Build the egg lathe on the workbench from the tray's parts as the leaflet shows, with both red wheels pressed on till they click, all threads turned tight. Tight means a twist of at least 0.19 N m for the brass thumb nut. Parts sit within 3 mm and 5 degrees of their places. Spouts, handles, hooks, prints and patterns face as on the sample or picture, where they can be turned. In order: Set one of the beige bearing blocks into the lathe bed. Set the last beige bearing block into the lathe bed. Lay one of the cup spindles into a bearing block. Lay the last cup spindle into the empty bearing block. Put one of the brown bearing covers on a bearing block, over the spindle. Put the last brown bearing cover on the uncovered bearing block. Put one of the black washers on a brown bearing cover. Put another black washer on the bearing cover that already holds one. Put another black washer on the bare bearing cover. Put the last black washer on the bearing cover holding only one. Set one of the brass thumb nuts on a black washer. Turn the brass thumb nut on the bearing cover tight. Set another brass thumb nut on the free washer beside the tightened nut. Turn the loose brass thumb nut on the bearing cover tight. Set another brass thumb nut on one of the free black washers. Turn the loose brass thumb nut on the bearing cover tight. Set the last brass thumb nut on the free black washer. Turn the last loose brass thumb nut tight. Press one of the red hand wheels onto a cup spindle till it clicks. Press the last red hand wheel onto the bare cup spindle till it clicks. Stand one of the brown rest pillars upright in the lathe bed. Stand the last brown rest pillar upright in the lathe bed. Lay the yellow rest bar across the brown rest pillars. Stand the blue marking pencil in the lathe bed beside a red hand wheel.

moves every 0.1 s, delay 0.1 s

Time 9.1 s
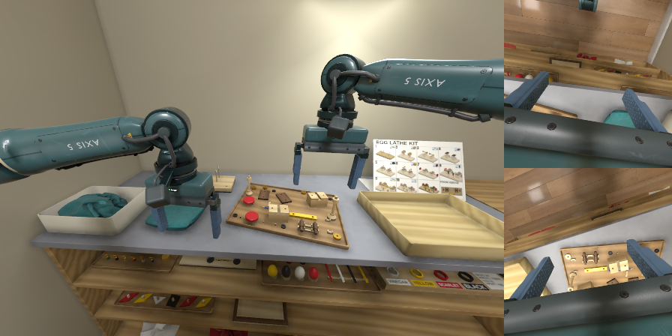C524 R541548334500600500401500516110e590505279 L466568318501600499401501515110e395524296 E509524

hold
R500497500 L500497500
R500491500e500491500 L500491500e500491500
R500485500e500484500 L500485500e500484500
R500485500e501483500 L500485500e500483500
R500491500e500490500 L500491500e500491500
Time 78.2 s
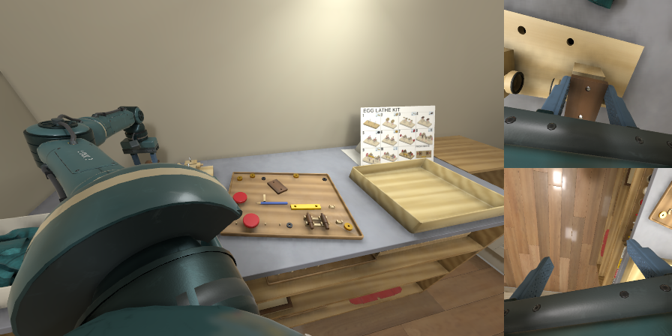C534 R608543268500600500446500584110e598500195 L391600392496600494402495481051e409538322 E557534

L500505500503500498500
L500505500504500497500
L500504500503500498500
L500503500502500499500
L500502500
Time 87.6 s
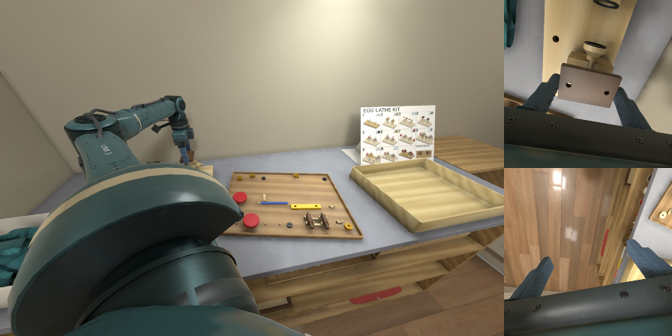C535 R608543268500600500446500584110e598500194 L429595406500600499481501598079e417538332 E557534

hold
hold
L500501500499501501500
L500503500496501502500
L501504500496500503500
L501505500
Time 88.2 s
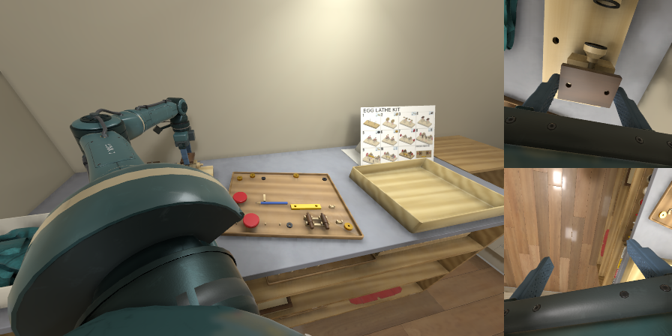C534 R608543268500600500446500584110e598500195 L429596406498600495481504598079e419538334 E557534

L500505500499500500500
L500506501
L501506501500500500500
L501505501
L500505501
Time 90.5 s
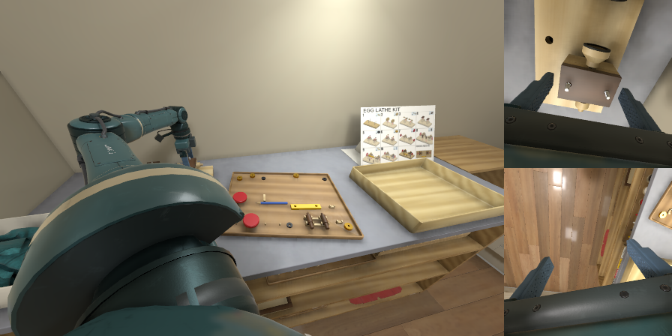C535 R608543268500600500446500584110e598500194 L429603406501600499481501598097e418538333 E557534

L502478497
L512475485500501500500
L522480471500502500500e482497479
L530488460500504500500
L535496455500505500460
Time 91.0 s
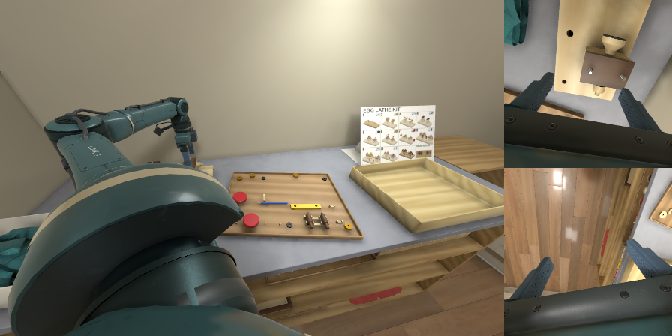C535 R608543268500600500446500584110e598500195 L435593398501600500483500599097e413537328 E557534

L537502453499505500460
L538504451499505500460
L538506451499506500460e492499487
L538507452499506500460e494502491
L539508452499506500468
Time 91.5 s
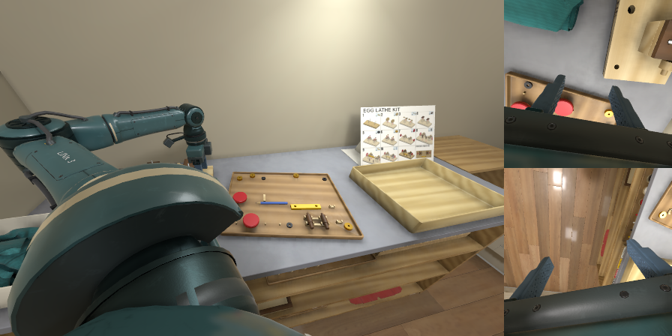C534 R608543268500600500446500584110e598501195 L455595373499600500493500600062e406535317 E557534

L538509452499506500500
L538511452499505500500
L536514454499504500500e506502510
L530520462499503500500e507504513
L522525472
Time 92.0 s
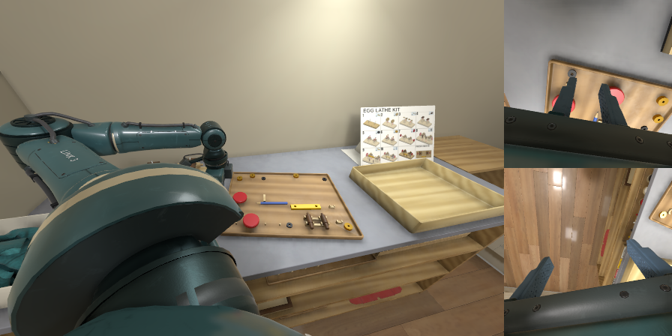C534 R608543267500600500446500584110e598500195 L474600348498600500502500600034e406534318 E557534

L512526485
L504523495
L500514499
hold
L500500500
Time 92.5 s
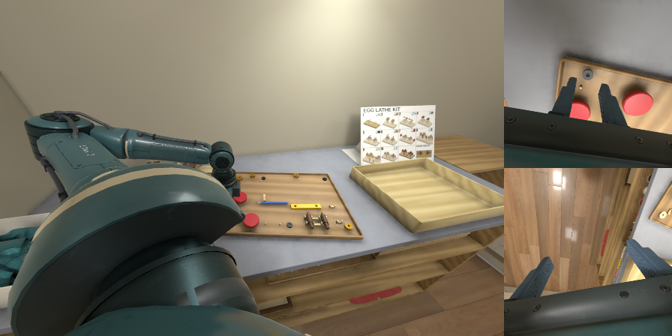C535 R608543268500600500446500584110e598500194 L478611343498600499503501600034e410534323 E557534

hold
L500501500
L500507500
L500513500
L500517500500501499500
L500518500
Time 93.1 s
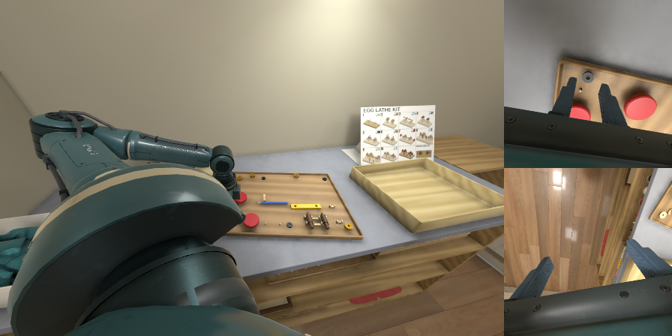C535 R608543268500600500446500584110e598500195 L478614343499600499503501600034e411534324 E557534

L500517500
L500514500
L500509500
L501505501
hold
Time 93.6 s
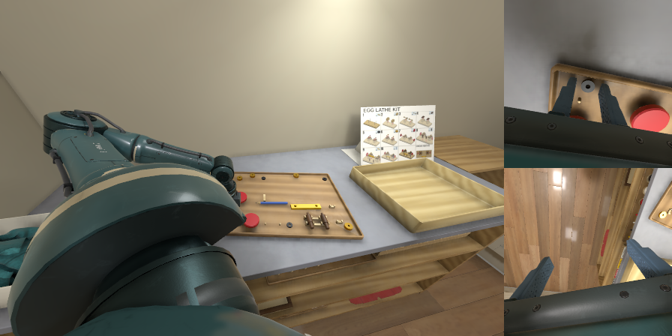C535 R608543268500600500446500584110e598500194 L478622343499600499504501600034e413535327 E557534

hold
L499500500500500500466
hold
hold
hold
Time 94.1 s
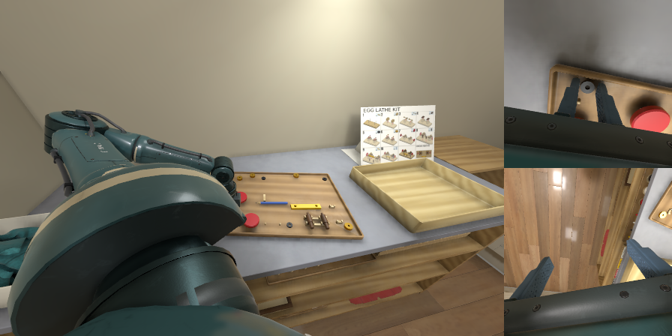C535 R608543268500600500446500584110e598500195 L478622343499600499504501600021e413535327 E557534

hold
hold
L500499500
L500496500
L500492500
L500485500e496503494
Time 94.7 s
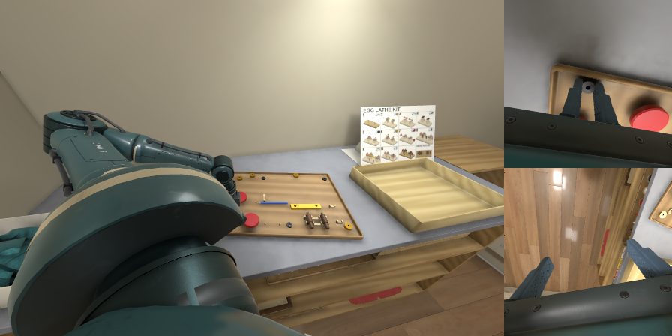C535 R608543268500600500446500584110e598500194 L478621343499600499504501600018e413535327 E557534

L501480500
L500480499
L500483500
L500490500
hold
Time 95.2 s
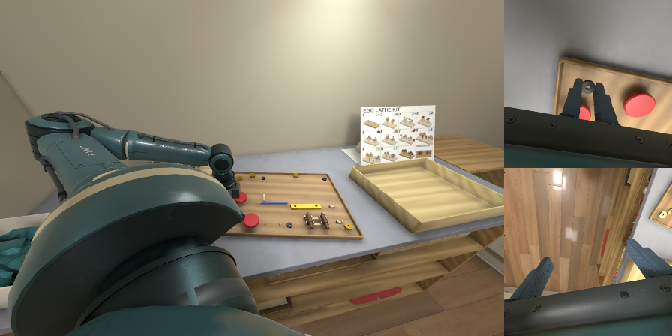C534 R608543268500600500446500584110e598500195 L478612343499600499504501600018e410535323 E557534

hold
hold
L500488500
L496476502
L483471510
L467473518e482498470
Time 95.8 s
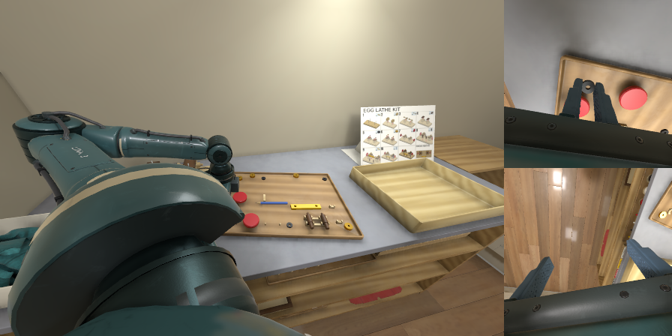C535 R608543268500600500446500584110e598500194 L477605344499600499504501600018e408534321 E557534

L455478525500502500500e483498467
L448482529500503501500e485498469
L445485531500504501500
L444487531500504501500
L444489531500504501500
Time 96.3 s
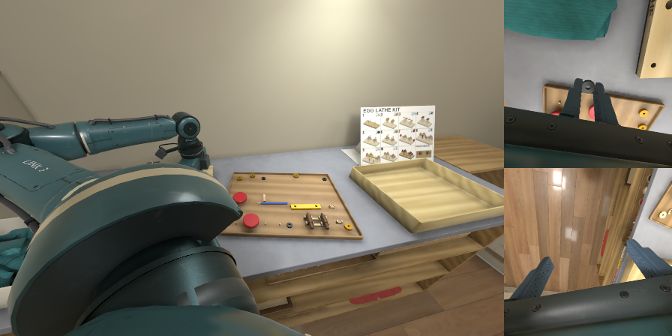C535 R608543268500600500446500584110e598500194 L451594358500600499508501600018e401533306 E557534

L445490531501504500500e497502492
L445490531501504500500e499503498
L444491531500504501500e502501506
L444492532500504501500e504501512
L444493533501504501500
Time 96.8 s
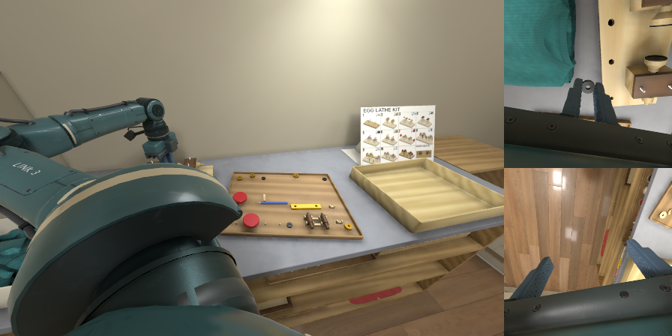C534 R608543268500600500446500584110e598500195 L422589374500600498515502599018e400533303 E557534

L445495532501504501500
L446498531
L453506528500502501500
L463514522
L480520513
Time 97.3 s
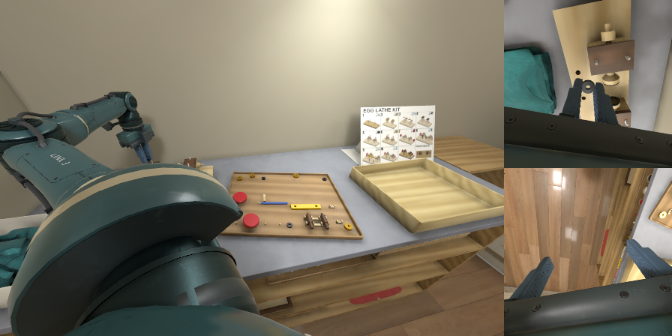C535 R608543268500600500446500584110e598500194 L394588389501600498520502598018e405534315 E557534

L493522505
L500515502501500501500
hold
hold
hold
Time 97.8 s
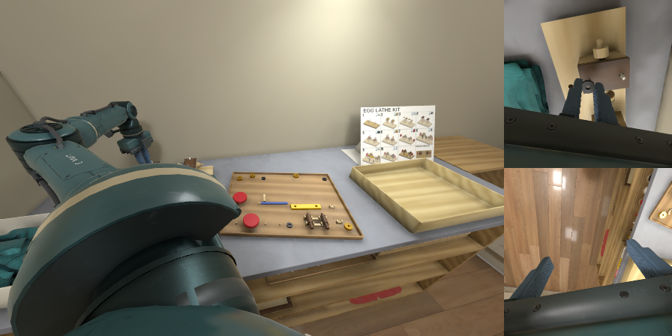C535 R608543268500600500446500584110e598500194 L391595392500600499520501598018e407538319 E557534

L500501500
L500503500
L500505501
L501505501
L501505500
L500505500
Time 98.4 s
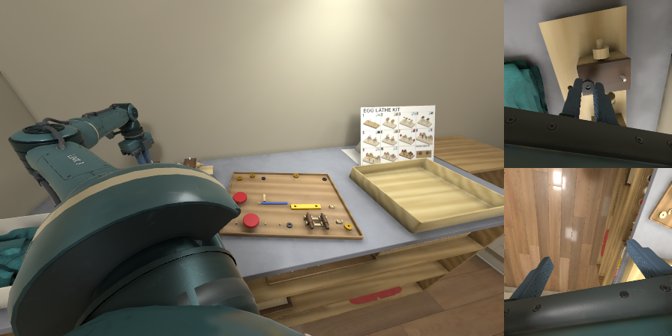C535 R608543268500600500446500584110e598500194 L391597392500600499520501598018e407538319 E557534

L500505500
L500505500
L500505500
L500505500
L500504500
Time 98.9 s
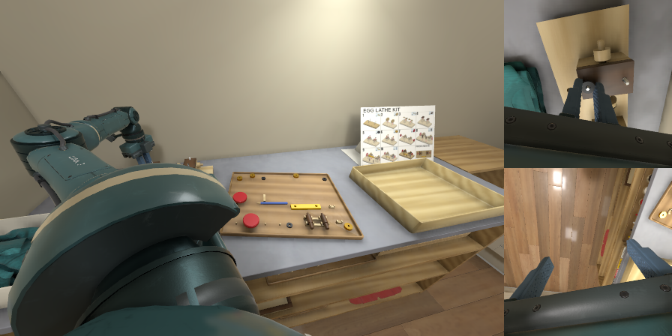C534 R608543268500600500446500584110e598500195 L391600392500600499520501598018e407539319 E557534

hold
hold
hold
L500500500500500500516
hold
hold
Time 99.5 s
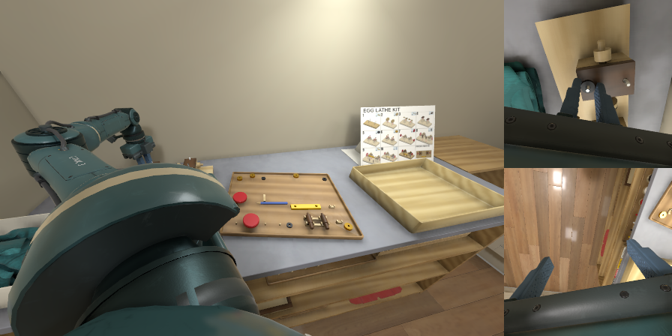C535 R608543268500600500446500584110e598500194 L391601392500600499520501598026e407539319 E557534

hold
L500500501
hold
hold
hold
L501488500
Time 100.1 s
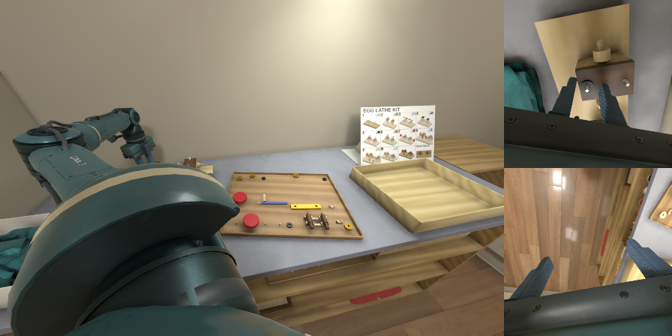C535 R608543268500600500446500584110e598500194 L391601392500600499520501598034e407539319 E557534

L504478500
L520477501500502500500
L539482502501504500500
L553490503503511501500
L559496503505518501500
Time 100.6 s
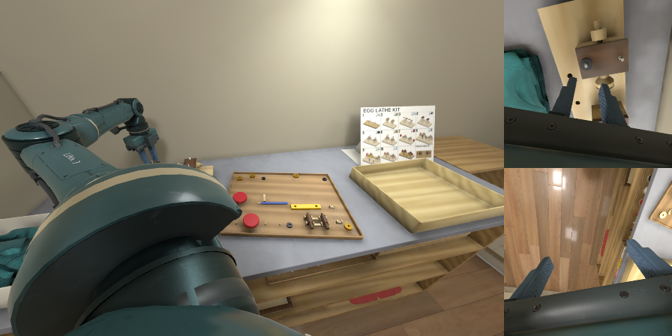C535 R608543268500600500446500584110e598500194 L400592392500600500523500597034e406536318 E557534

L561501504505523500500
L561502504506524500500
L561503504506525501500
L561504504506526502500
L560505504506526503500e510504516
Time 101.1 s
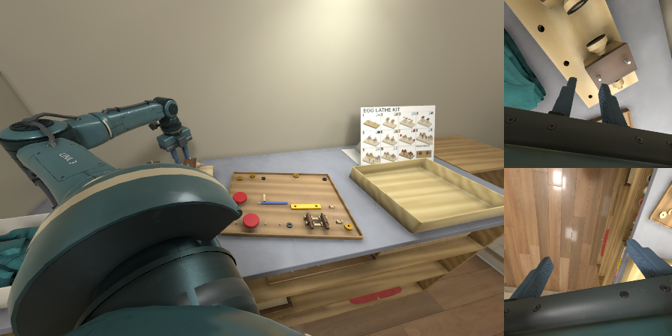C535 R608543268500600500446500584110e598500194 L431592394499600510559492581034e406536318 E557534

L560505504507525504500e512505518
L560505504507525504500e515506521
L560505504506524504500
L560506505506524505500
L560507504506524506500
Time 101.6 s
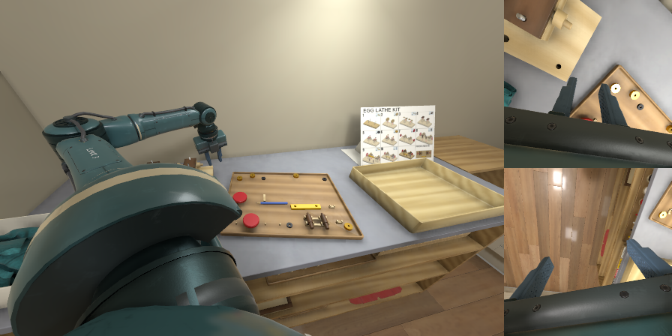C534 R608543268500600500446500584110e598500195 L463595397500598522589491544034e414538329 E557534

L559507504506524507500
L559507505506523507500
L560510505505519505500
L558513505504513504500
L550517505
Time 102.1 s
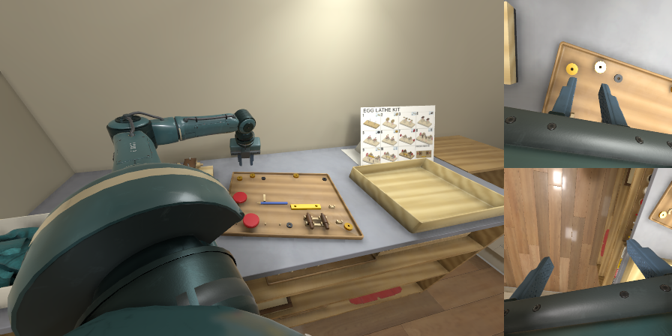C535 R608543268500600500446500584110e598500194 L495599399499595531600500503034e431542344 E557534

L538522506501502500500
L520524506
L506521505
L500513503
hold
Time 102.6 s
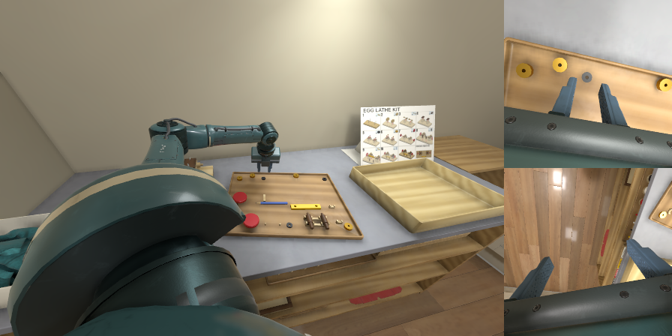C535 R608543268500600500446500584110e598500194 L511610402500594533600501497034e445548351 E557534

hold
hold
L500506502
L500513505
L500517506
